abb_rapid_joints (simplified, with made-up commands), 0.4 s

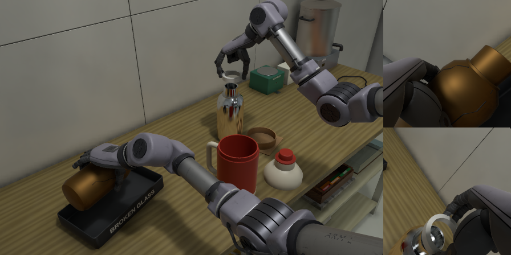R joints 55 13 76 23 -96 -16, 683 -338 1032, 0 0 -100, 95 30 0, 57, tips 14 11 124, 24 83 126, 5 82 125, -12 42 56, -28 40 51. L joints 44 -17 48 -47 -42 29, 769 142 894, 35 22 -91, -93 -7 -37, 86, tips 15 4 125, 25 -97 125, 5 -97 126, -15 -97 122, -40 -103 102. Torso joints 404. Base. Camera 140 483 1484, 55 -62 -56, -76 -64 -4
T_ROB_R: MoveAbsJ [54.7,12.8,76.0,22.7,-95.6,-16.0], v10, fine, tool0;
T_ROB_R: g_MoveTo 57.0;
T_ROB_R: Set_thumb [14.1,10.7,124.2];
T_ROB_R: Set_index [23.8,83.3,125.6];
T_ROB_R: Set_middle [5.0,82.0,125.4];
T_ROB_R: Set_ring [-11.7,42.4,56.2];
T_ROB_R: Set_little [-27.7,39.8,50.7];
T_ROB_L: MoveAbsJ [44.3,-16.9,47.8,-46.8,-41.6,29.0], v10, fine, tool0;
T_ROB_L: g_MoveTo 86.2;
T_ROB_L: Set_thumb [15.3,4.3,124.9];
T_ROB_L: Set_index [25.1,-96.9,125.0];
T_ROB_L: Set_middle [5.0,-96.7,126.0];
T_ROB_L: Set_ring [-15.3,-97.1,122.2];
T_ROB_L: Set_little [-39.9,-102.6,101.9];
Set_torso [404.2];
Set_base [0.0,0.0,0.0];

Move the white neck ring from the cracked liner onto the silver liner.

T_ROB_R: MoveAbsJ [54.8,12.8,75.9,22.7,-95.6,-16.0], v10, fine, tool0;
T_ROB_R: g_MoveTo 42.5;
T_ROB_R: Set_thumb [19.3,56.6,109.6];
T_ROB_R: Set_index [21.8,58.5,121.5];
T_ROB_R: Set_middle [5.0,58.2,118.5];
T_ROB_R: Set_ring [-11.5,41.6,56.7];
T_ROB_R: Set_little [-27.4,39.8,50.6];
T_ROB_L: MoveAbsJ [44.2,-16.7,46.2,-48.2,-40.3,30.6], v20, fine, tool0;
T_ROB_L: g_MoveTo 71.2;
T_ROB_L: Set_thumb [16.8,-33.4,125.9];
T_ROB_L: Set_index [27.1,-74.7,126.6];
T_ROB_L: Set_middle [4.5,-83.1,125.7];
T_ROB_L: Set_ring [-17.3,-90.7,122.5];
T_ROB_L: Set_little [-40.6,-102.5,101.9];
Set_base [-0.2,0.1,0.0];
